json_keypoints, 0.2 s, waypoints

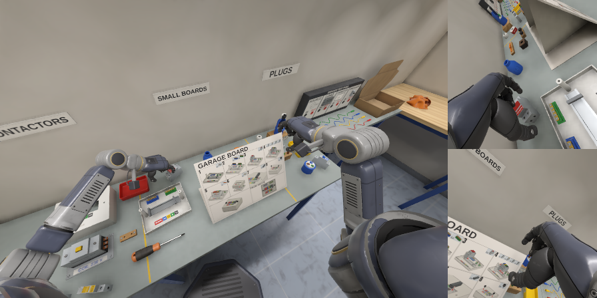R 466 -285 347, 38 5 -92, 91 14 38, 40, tips 15 9 124, 15 84 125, 6 44 74, -10 41 66, -22 40 59. L 523 202 133, 12 5 -99, -42 91 0, 47, tips 15 -4 124, 15 -89 125, 6 -44 71, -10 -41 63, -22 -40 57. Base. Camera 110 -12 727, 66 -10 -74, -15 -99 0
{"right": {"points": [421.1, -291.7, 458.3, 439.1, -289.6, 336.0, 493.9, -281.1, 358.9], "thumb": [15.0, 8.9, 124.0], "index": [14.7, 84.2, 125.3], "middle": [6.2, 43.5, 74.0], "ring": [-9.8, 40.7, 65.5], "little": [-21.7, 39.6, 59.1]}, "left": {"points": [509.2, 195.8, 252.0, 509.2, 232.9, 133.0, 537.4, 171.7, 133.0], "thumb": [15.3, -4.4, 123.9], "index": [15.2, -89.3, 125.1], "middle": [6.2, -44.1, 71.2], "ring": [-10.2, -40.7, 62.6], "little": [-22.0, -39.9, 56.6]}, "base": [0.0, 0.0, 0.000]}

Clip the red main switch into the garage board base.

{"right": {"points": [421.8, -292.0, 458.0, 439.6, -289.9, 335.6, 494.5, -281.4, 358.5], "thumb": [15.0, 8.8, 124.0], "index": [15.4, 85.0, 125.8], "middle": [6.2, 43.5, 74.1], "ring": [-9.9, 40.7, 64.9], "little": [-21.4, 39.2, 58.3]}, "left": {"points": [552.3, 189.4, 261.8, 540.0, 224.3, 142.8, 576.0, 168.2, 141.4], "thumb": [15.4, -4.3, 124.0], "index": [15.4, -89.0, 125.1], "middle": [6.2, -43.7, 73.7], "ring": [-10.2, -40.3, 65.0], "little": [-21.8, -39.8, 58.0]}}
